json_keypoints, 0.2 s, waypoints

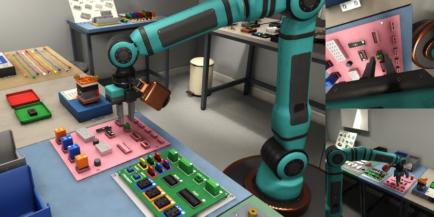R 657 -92 46, 0 0 -100, -97 -26 0, 26. Camera 838 751 512, -30 -84 -45, -94 34 0
{"arm": {"points": [656.5, -91.8, 166.3, 678.6, -86.2, 46.3, 634.7, -98.0, 46.3]}}

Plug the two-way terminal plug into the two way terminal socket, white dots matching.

{"arm": {"points": [656.4, -91.7, 158.4, 678.5, -86.1, 38.4, 634.6, -98.0, 38.4]}}
